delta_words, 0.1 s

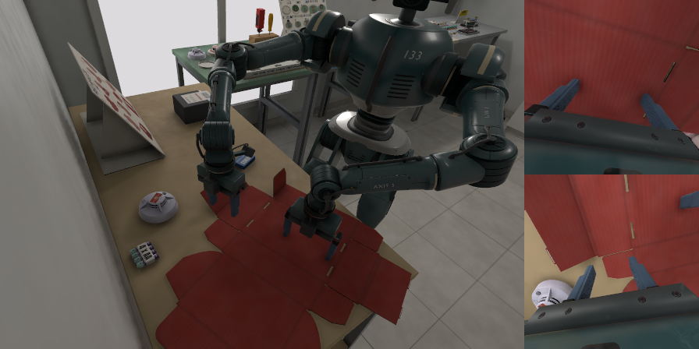R -56 552 504, 5 100 -2, 82 -6 -56, 60. L 163 605 439, 0 100 0, 84 0 -55, 110. Base. Camera 620, 5 66 75, 100 -8 0

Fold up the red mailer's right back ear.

R left 11 down 35 near 13 tipaway 0 L down 16 away 1 tipaway 1 B500500500
